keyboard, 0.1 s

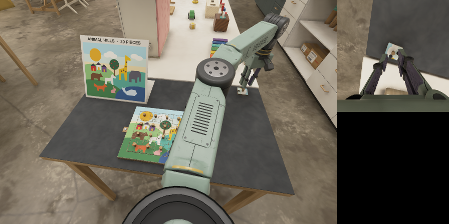R 369 465 589, 0 100 0, -99 0 -16, 26. Base. Camera 528, 0 75 66, 100 0 0

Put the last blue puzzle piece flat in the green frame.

> f3
